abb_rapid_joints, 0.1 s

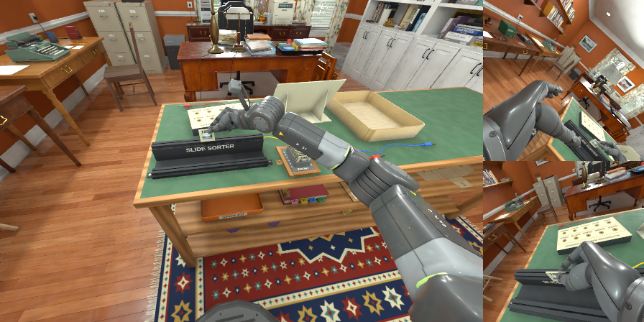R joints 77 30 -62 88 -124 49 -97, 633 -11 137, 10 78 -62, 99 -16 -4, 0, tips 15 38 124, 17 52 125, 6 44 64, -10 41 57, -22 41 51. L joints 9 50 68 143 81 -86 97, 325 370 336, 71 -67 -20, -69 -73 0, 96, tips 15 12 123, 21 -106 124, 4 -106 125, -13 -107 122, -28 -104 102. Torso joints 192. Base. Head -10 37. Camera 128 -14 481, 69 -14 -71, -18 -98 2
T_ROB_R: MoveAbsJ [76.8,30.1,-61.8,88.5,-123.9,48.8,-96.8], vmax, fine, tool0;
T_ROB_R: g_MoveTo 0.0;
T_ROB_R: Set_thumb [15.0,38.4,123.8];
T_ROB_R: Set_index [16.6,51.8,125.1];
T_ROB_R: Set_middle [6.4,43.7,63.8];
T_ROB_R: Set_ring [-9.7,41.0,57.0];
T_ROB_R: Set_little [-21.7,40.8,51.5];
T_ROB_L: MoveAbsJ [9.0,50.3,68.1,143.2,80.8,-86.1,96.8], vmax, fine, tool0;
T_ROB_L: g_MoveTo 96.0;
T_ROB_L: Set_thumb [15.0,12.0,123.1];
T_ROB_L: Set_index [21.1,-105.6,124.2];
T_ROB_L: Set_middle [4.0,-106.2,125.3];
T_ROB_L: Set_ring [-12.6,-106.9,121.5];
T_ROB_L: Set_little [-28.2,-104.4,102.2];
Set_torso [191.8];
Set_base [0.0,0.0,0.0];
Set_head [-10.3,37.4];

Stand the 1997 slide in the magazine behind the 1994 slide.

T_ROB_R: MoveAbsJ [75.5,37.6,-60.3,90.2,-116.4,46.8,-103.7], vmax, fine, tool0;
T_ROB_R: Set_thumb [15.9,45.7,121.5];
T_ROB_R: Set_index [18.4,44.1,122.6];
T_ROB_R: Set_middle [6.4,44.7,63.1];
T_ROB_R: Set_ring [-9.8,42.0,56.1];
T_ROB_R: Set_little [-21.7,41.8,50.6];
